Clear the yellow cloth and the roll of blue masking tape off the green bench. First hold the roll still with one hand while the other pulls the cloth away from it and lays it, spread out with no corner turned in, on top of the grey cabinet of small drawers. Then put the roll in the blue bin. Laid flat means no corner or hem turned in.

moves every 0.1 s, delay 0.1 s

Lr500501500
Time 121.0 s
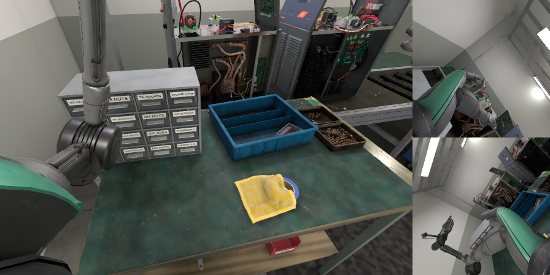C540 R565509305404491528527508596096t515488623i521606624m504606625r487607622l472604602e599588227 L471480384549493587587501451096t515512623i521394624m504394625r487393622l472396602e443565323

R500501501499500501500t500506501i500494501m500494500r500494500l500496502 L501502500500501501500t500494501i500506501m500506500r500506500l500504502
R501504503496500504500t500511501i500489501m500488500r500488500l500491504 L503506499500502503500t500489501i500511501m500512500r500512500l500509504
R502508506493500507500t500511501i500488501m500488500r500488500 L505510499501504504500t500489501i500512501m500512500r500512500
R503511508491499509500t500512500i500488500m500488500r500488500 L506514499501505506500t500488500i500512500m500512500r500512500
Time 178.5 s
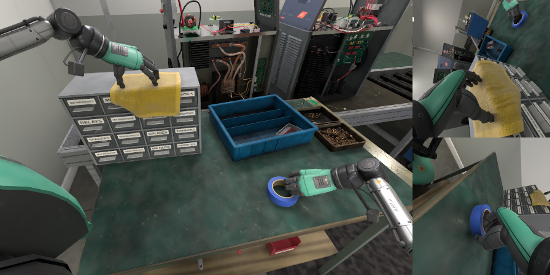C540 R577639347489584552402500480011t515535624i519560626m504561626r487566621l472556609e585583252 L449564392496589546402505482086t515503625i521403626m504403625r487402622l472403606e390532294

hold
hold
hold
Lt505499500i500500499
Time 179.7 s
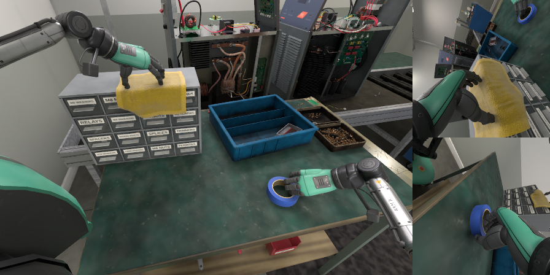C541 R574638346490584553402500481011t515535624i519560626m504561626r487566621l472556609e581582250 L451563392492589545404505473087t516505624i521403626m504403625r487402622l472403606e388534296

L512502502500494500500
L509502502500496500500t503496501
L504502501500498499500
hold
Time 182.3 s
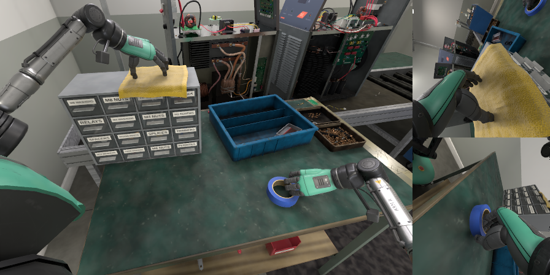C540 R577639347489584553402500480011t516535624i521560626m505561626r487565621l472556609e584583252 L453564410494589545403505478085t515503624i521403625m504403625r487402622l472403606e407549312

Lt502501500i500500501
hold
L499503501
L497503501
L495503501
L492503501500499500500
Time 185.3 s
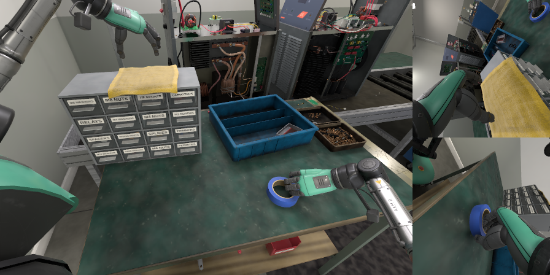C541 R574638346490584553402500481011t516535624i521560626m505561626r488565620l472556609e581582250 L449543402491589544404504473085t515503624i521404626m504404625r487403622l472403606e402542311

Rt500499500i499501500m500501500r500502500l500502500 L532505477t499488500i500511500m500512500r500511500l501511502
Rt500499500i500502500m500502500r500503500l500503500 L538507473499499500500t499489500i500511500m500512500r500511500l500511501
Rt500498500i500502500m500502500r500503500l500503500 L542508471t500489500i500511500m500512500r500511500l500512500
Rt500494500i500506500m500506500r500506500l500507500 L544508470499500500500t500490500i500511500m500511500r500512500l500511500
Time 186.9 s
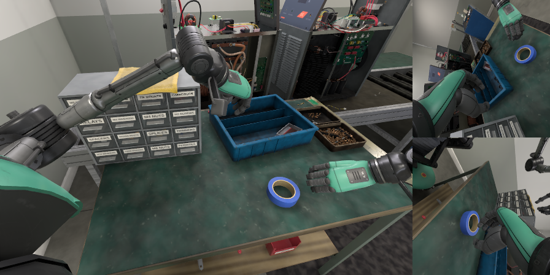C541 R584615333490584553402500481029t515525624i521568625m504569625r488569621l473571609e591584237 L516570357489590541404501472033t515477624i521430625m504429625r487429622l472427609e420557319

R525469469499499500500 L538532480
R523471471 L537533480
R521474474 L536533481499500500500
R516479480500500500500 L533533483
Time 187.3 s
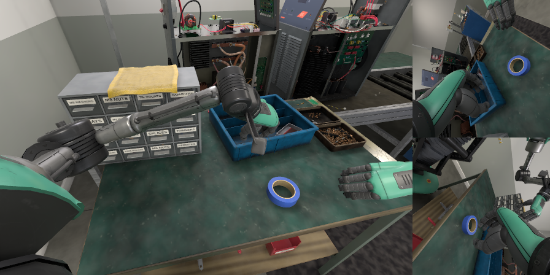C540 R597603322489585552402500480029t515525624i521568625m504569625r488569621l473571609e602584229 L535585350488591540404501471033t515477624i521430625m504429625r487429622l472427609e437566321

R512484485e513490487 L530535485
R506492492e510492491 L525537488
R502497498 L521538490
L518538492499500500500
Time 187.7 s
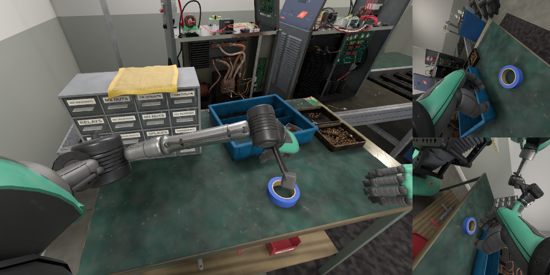C540 R603596315490585552402500480029t515525624i521568625m504569625r488569621l473571609e607580224 L549600343488591539404500471033t515477624i521430625m504429625r487429622l472427609e448574319

L515536494
L511532495
L507528496
R500500499 L503521498e501504497
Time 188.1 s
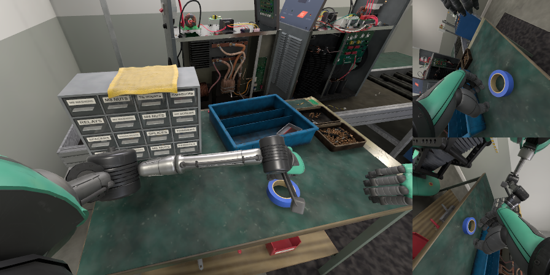C540 R603596315489585552402500480029t515525624i521568625m504569625r488569621l473571609e607580224 L555616340487591539404499471033t515477624i521430625m504429625r487429622l472427609e453579315

L501515499
L500508500
hold
hold
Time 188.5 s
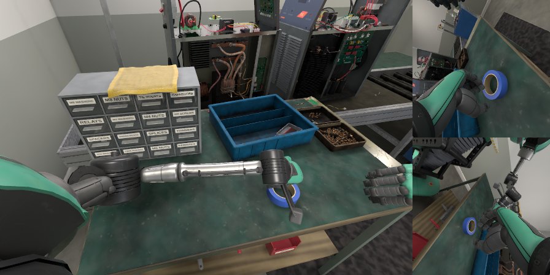C540 R603596315489585552402500480029t515525624i521568625m504569625r488569621l473571609e607580224 L556623340488591539404500471033t515477624i521430625m504429625r487429622l472427609e454581314

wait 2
L500500500
R500504500e507497495 L500505500e501512494
R500513500e514499491 L500513500e502527489
R500522500e515505491 L500522500e502537487
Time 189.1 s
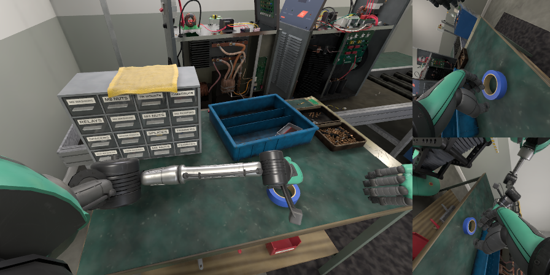C540 R603598315490585552402500480029t515525624i521568625m504569625r488569621l473571609e608579223 L557624340488591539404500471033t515477624i521430625m504429625r487429622l472427609e454582312

R500526500e513509492 L500526500e503539487
R500524500e511509494 L500525500e503536488
R500520500e509510495 L500520500e503532491
R499516500500500500500e509510497 L500516500e503530492
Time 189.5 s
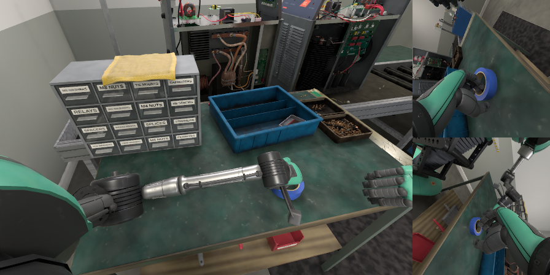C541 R602605311490585552402500481029t515525624i521568625m504569625r488569621l473571609e612578216 L556631337488592538404500472033t515477624i521430625m504429625r487429622l472427609e454594305

R499510500e509507498 L499510500e504528493
R500502500e507501498 Le503517494
Re503497499
hold
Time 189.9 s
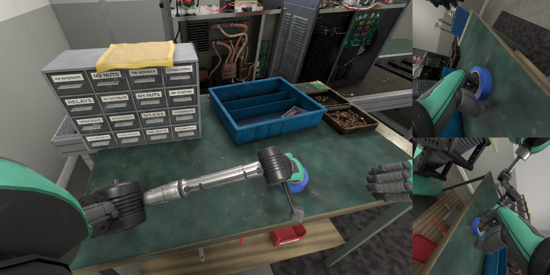C542 R601595312490585552402500480029t515525624i521568625m504569625r488569621l473571609e616568215 L555621337488591539404500471033t515477624i521430625m504429625r487429622l472427609e454592300

hold
hold
L501501500t500495500i500505500m500504500r500506500l500504500
L501500501m500505500l500505500
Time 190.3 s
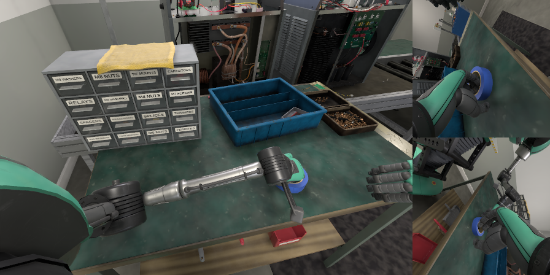C542 R605595309490585552402500480029t515525624i521568625m504569625r488569621l473571609e619567212 L558621334488591539404500471033t515477624i521430625m504429625r487428622l472427609e458591298

L501500501t500495500i500505500r500506499l500505500
L501500501t500496500i500505500m500505500r500499499l500505500
Lt500496500i500505500m500505500l500505500
Lt500496500i500506500m500505500l500505500
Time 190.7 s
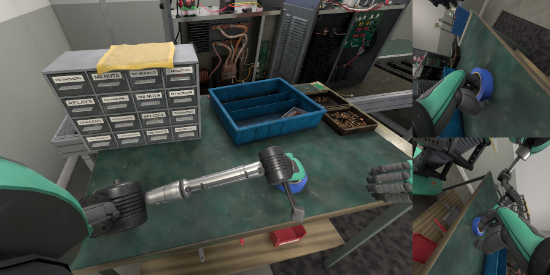C542 R604595309490585552402500480029t515525624i521568625m504569625r488569621l473571609e618567212 L559621334488591539404500471021t515471624i521436626m504436625r487433621l472433609e458591298

L500500500t500496500i500506500m500505500l500506500
Lt500496500i500502500m500505500l500506500
Lt500501500i500500499m500505500l500506500
Lm500505500l500506500
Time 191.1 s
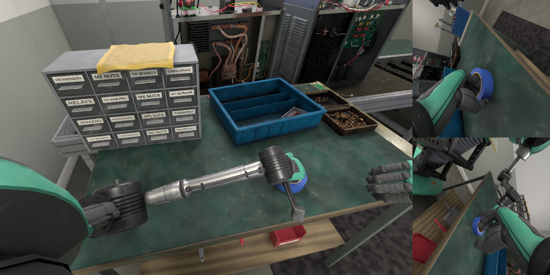C542 R604595309490585552402500480029t515525624i521568625m504569625r488569621l473571609e618567212 L559621334488591539404500471013t515468625i521440626m504441625r487431621l472440609e458591298

Lt501489497i500508498m500502499r500501500
Lt502479493i499512497m500503498r500502500
Lt501484495i500509498m500501498r500501500
Lt501483495i499510497m500503498r500501500
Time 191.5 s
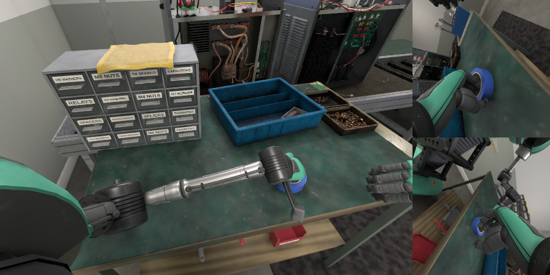C542 R604595309490585552402500480029t515525624i521568625m504569625r488569621l473571609e619567212 L559621334488591539404500471011t515467624i521441626m504442625r487432621l472445609e458591298

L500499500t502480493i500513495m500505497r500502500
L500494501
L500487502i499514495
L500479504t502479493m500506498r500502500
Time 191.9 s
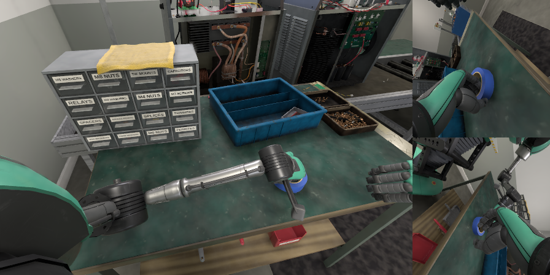C542 R604595309490585552402500480029t515525624i521568625m504569625r488569621l473571609e618567212 L559620334488591539404500471011t515467624i522441626m504442625r487433621l472445609e458591298

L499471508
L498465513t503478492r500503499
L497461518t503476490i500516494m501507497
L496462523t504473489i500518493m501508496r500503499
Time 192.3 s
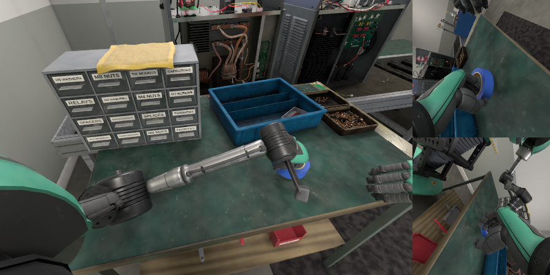C542 R604595309490585552402500480029t515525624i521568625m504569625r488569621l473571609e618567212 L558607339488591539404500471010t515466624i520441626m503442625r487435621l472445609e460588301

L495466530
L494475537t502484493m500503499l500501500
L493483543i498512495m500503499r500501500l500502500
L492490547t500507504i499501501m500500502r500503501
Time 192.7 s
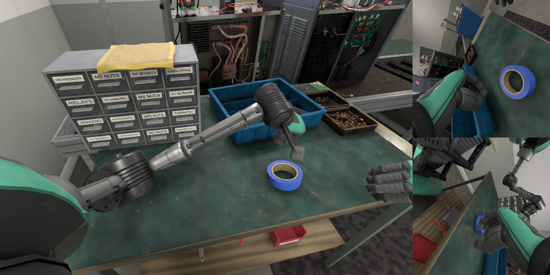C542 R604595309490585552402500480029t515525624i521568625m504569625r488569621l473571609e618567212 L556594353488591539404500471000t515453620i522447624m504447623r487437620l472446609e462581308

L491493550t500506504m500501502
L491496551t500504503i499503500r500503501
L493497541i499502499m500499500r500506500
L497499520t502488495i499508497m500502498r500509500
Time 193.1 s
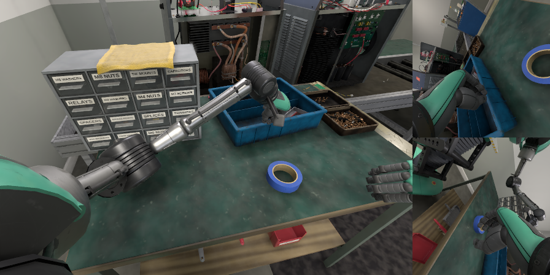C542 R604595309490585552402500480029t515525624i521568625m504569625r488569621l473571609e619567212 L552591374488592538404499471000t515459624i522448625m504448625r487440622l472447609e464574312

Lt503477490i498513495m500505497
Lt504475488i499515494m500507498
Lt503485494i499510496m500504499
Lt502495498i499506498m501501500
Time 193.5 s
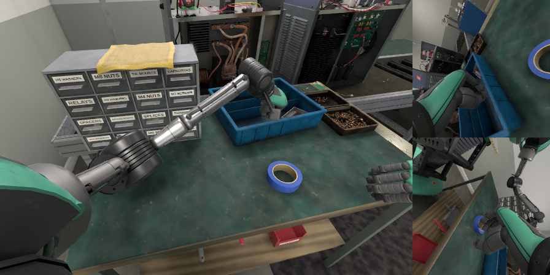C542 R604595308490585552402500480029t515525624i521568625m504569625r488569621l473571609e618567212 L552591377488591539404500471000t514453622i524449625m504449624r487449622l472447609e465572313

L500500500t501504501i498500500m500499500
L500501494t501507501i499498500m500497500r500497500l500497500
L501502486t501514502i501490501m500490501r500491500l499490501
L501504477t500521502i501485502m499483502r500487500l500482500
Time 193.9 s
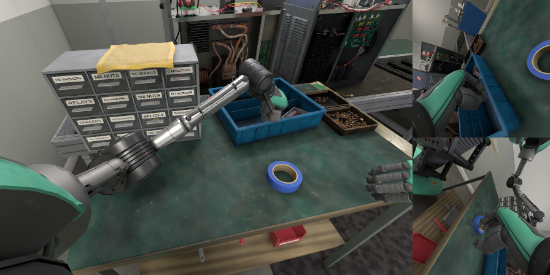C542 R604595309490585552402500480029t515525624i521568625m504569625r488569621l473571609e618567212 L552592375488591539404500471000t514456622i522447626m504447625r487448621l472446609e464573313

L501505469t500519501i500483500m500486500r500484500l500487500
L502508463m500489500r500488500l501492499
L502511459r500492500l501494499
L502514457t501502500
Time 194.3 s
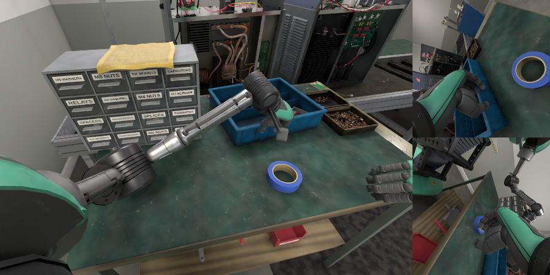C542 R604595309490585552402500480029t515525624i521568625m504569625r488569621l473571609e619567212 L553594361488591539404500471032t514477624i522430626m504430625r487431621l472431609e461578310

L502517457t501500501i499500500
L503520461l500499500
L502522465
L502521472
